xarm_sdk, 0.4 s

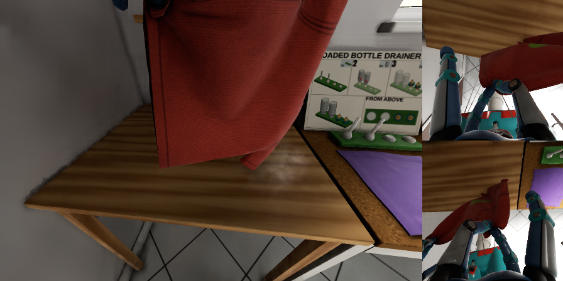R 386 -215 1166, 0 0 -100, -90 -44 1, 0, tips 0 -8 122, 75 0 122, 0 2 118, -75 0 122. L 354 -11 1107, 0 0 -100, 65 -76 0, 0, tips 0 8 121, 83 0 119, 0 -4 119, -75 0 122. Base. Head -11 37. Camera 162 -17 1077, 78 -16 -60, -20 -98 0
right.set_servo_cartesian([386.5, -215.0, 1166.2, 179.7, 0.0, -63.9])
right.set_gripper_position(0)
right.move_thumb(0.0, -8.3, 121.7)
right.move_index(75.0, 0.0, 122.0)
right.move_middle(0.0, 2.2, 118.0)
right.move_ring(-75.0, 0.0, 122.0)
left.set_servo_cartesian([353.7, -10.6, 1106.8, 180.0, 0.1, 40.3])
left.set_gripper_position(0)
left.move_thumb(0.0, 7.9, 121.4)
left.move_index(82.9, 0.0, 118.9)
left.move_middle(0.0, -4.3, 118.5)
left.move_ring(-75.2, 0.0, 122.2)
base.move(0.0, 0.0, 0.0)
head.move(-11.4, 37.2)

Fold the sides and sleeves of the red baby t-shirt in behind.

right.set_servo_cartesian([326.7, -223.9, 1168.3, 179.8, -0.2, -77.0])
right.move_thumb(0.0, 14.6, 103.8)
right.move_index(75.9, 0.0, 121.9)
right.move_middle(0.0, -22.3, 96.1)
right.move_ring(-75.9, 0.0, 121.9)
left.set_servo_cartesian([342.3, -17.2, 1108.2, 179.7, -0.2, 27.3])
left.move_thumb(0.0, -13.9, 104.2)
left.move_index(84.6, 0.0, 117.6)
left.move_middle(0.0, 21.8, 96.1)
left.move_ring(-75.1, 0.0, 122.2)
